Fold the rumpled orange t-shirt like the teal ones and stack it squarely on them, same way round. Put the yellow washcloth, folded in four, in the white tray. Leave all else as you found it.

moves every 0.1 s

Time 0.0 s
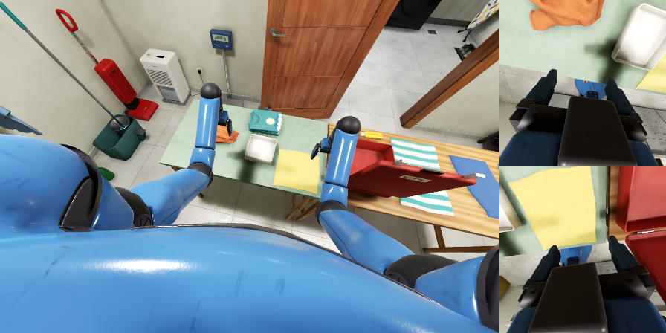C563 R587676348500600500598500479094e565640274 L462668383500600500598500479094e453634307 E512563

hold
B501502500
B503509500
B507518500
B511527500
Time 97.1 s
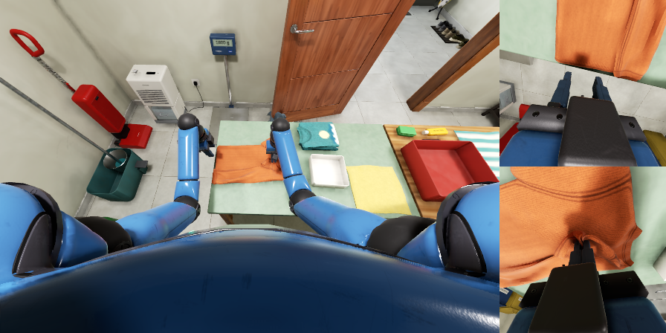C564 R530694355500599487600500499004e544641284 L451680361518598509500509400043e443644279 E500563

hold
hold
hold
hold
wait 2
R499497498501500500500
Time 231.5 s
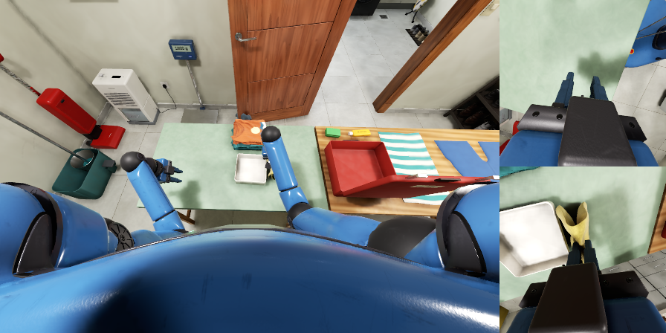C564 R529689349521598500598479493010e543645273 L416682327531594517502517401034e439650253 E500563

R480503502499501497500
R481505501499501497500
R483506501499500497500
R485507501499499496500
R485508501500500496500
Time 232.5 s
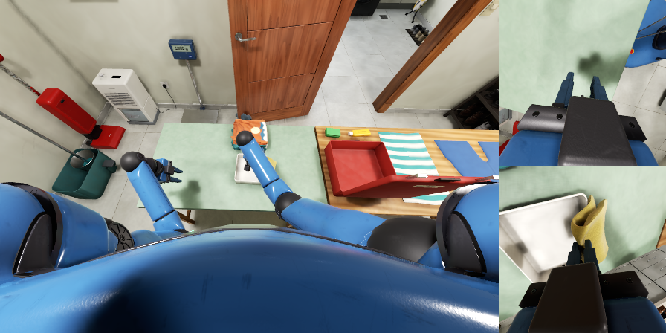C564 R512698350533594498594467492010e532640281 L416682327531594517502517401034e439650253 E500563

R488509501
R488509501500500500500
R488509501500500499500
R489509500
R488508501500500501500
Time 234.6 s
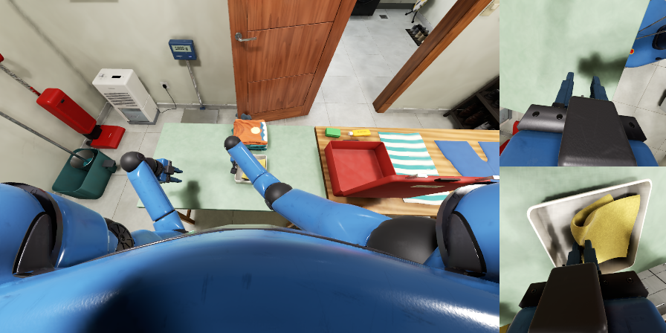C564 R494709351524597498597476493010e523634288 L416682327531594517502517401034e439650253 E500563

R492502500501500504500
R493501500
R495501500500500502500
R496501501500500502500
hold
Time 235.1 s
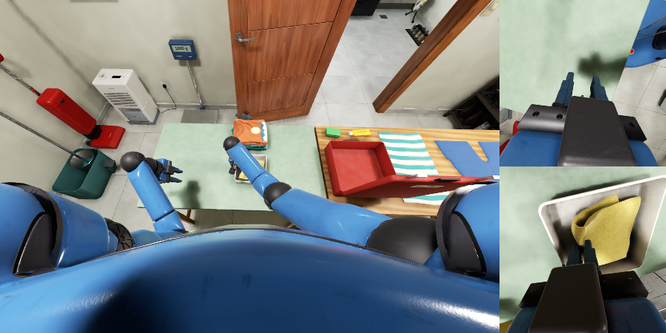C564 R490710352520598499598480493010e522634288 L416682327531594517502517401034e439650253 E500563

hold
hold
R500500499500500500510
hold
R500500500500500500513
hold
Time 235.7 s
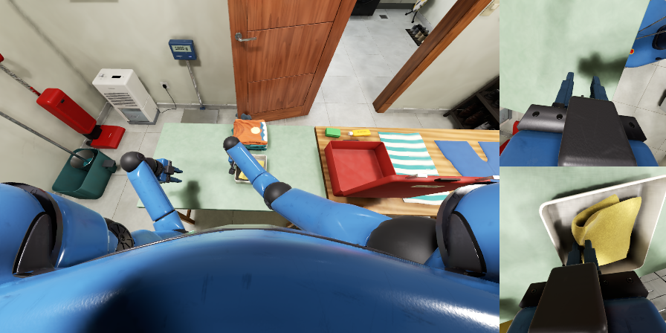C564 R490710352519598499598481493019e522634288 L416682327531594517502517401034e439650253 E500563

R501500500
hold
R500499500500500501500
R499497500
R499495500500500501500
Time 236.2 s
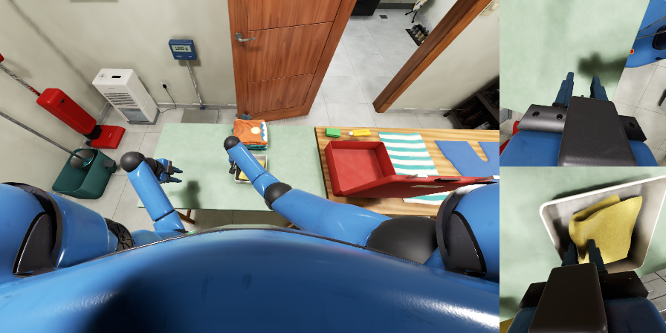C564 R490709352518598499598482492023e523634288 L416682327531594517502517401034e439650253 E500563

R499492500500500502500
R499491500
R499490499500500501500
R499488499500500502503
R499485500500500503500
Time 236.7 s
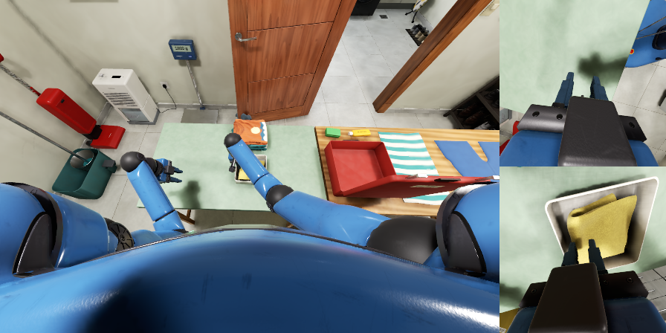C564 R490704352515599499599485492023e524635286 L416682327531594517502517401034e439650253 E500563

R499482501500500504504
R499480500500500504500
R499481499500500503500
R499485500500500502500
R500491500
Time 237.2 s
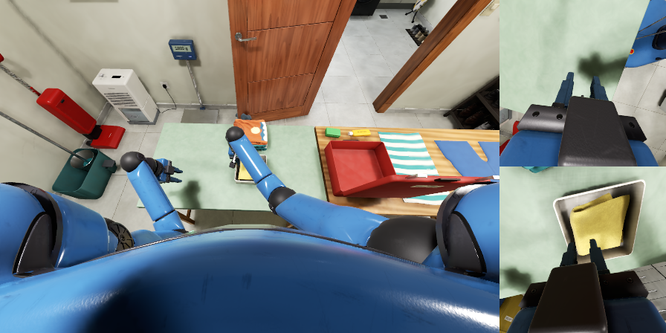C564 R489694352509600499599491492027e526637285 L416682327531594517502517401034e439650253 E500563

hold
hold
hold
hold
R504497499501499501508 L500500500500500500505
R509493498502498502515 L500500500500500500510
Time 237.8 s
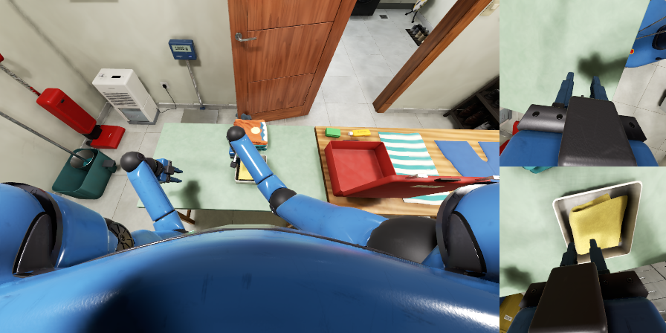C564 R490693351508600500599492493027e527637284 L416682327531594517502517401034e439650253 E500563

R516489495504497504500
R521486493505496505518 L501499499500500500515
R526484492505495505500 L501499499
R528484491505494506507 L500499500500500500505
R528487491506494506500 L500500500
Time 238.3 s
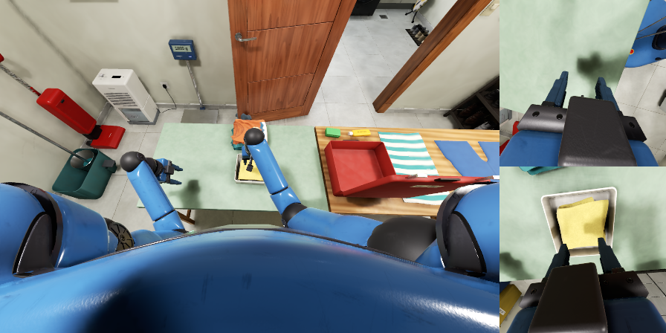C564 R501686348498600509600502501056e537645273 L416682327531594517502517401054e439650253 E500563

R527491491506494505505 L500500500500500500505
R527494490504494503500
R527497489503494501505 L500500500500500500505
R529498488503493501500
R531498486504493501504 L500500500500500500505
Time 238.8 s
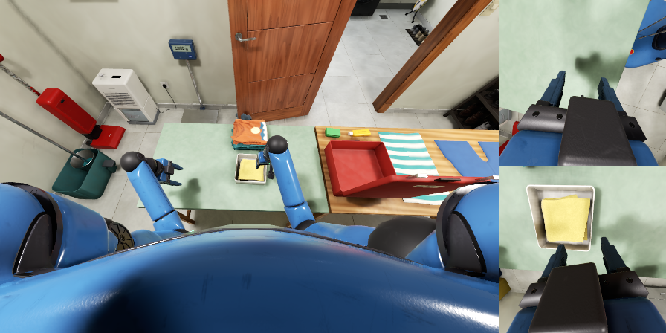C564 R519682341490598517598508516070e547649260 L416682327531593517502517401069e439650253 E500563

R532498485504493501500
R533499485504493501505 L500499499500500500505
R533499484504492501500
R533498484504492501505 L500500500500500500505
R532498485504493501500
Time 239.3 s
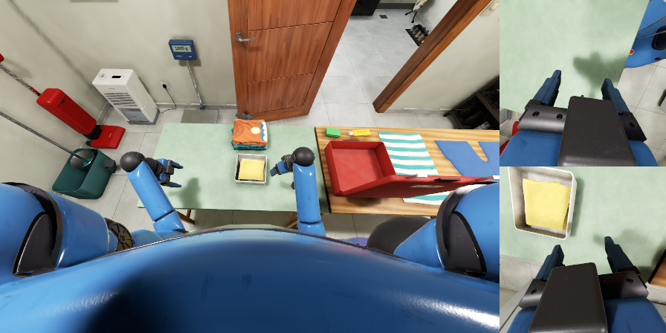C564 R537681333484596524595508531080e552650245 L416682327531593517502517401079e439650253 E500563

R530499485503494500504 L500500500500500501505
R527499486503494500500
R524499488503495501505 L500499500500500500505
R521500489502496501500
R517500491502496500505 L500500500500500500505
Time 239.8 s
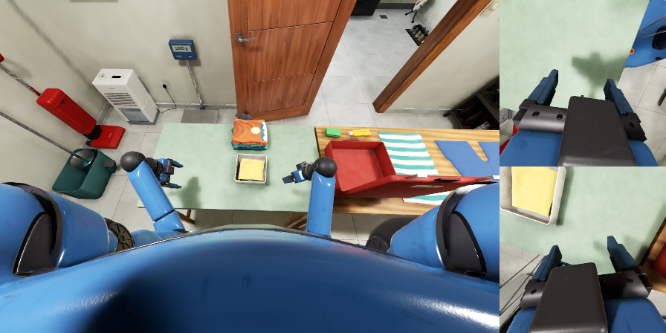C564 R550681325480594527591508541094e550650235 L416682327531594517502517401094e439650253 E500563

R512499494
R507499496501498500500
R503500498500499500500
hold
hold
hold
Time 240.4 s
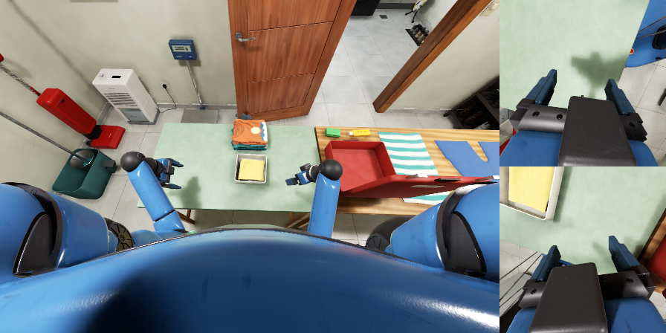C564 R553681324479594527590507543094e550650233 L416682327531594517502517401094e439650253 E500563

hold
L499500500
hold
hold
hold
hold
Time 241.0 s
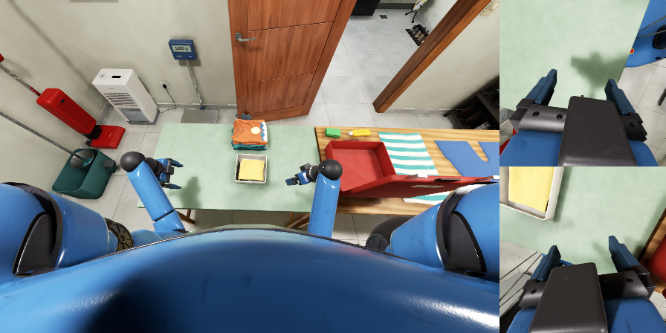C564 R553681324479594527590507543094e550650233 L416682327531594517502517401094e439650253 E500563

hold
hold
hold
hold
hold
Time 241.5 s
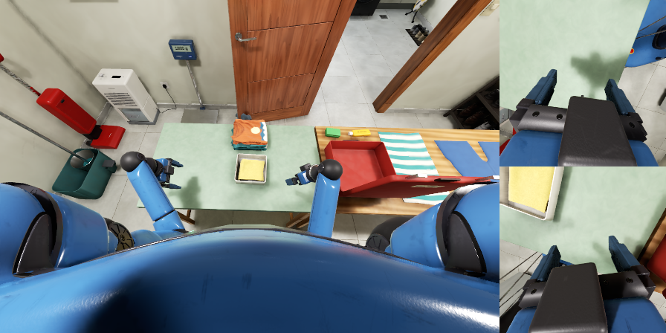C564 R553681324479594527590507543094e550650233 L416682327531594517502517401094e439650253 E500563

done
